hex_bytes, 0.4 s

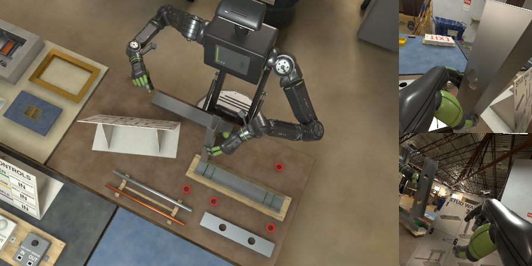R -233 1511 823, 40 59 -70, -2 -76 -65, 35, tips 15 12 125, 15 81 126, 6 44 74, -10 40 66, -22 39 59. L 47 1452 538, -73 62 29, 44 10 89, 58, tips 15 -9 124, 24 -82 125, 5 -82 125, -10 -43 56, -22 -42 51. Base. Camera 1710, 0 93 37, 100 0 0

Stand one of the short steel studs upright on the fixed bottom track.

80980B80D8097FF803A2F8008008008008008008008008008008008008008008007F57FA7F680D80580E8C7800800800800800800800800800800800800800800800AC99AD806
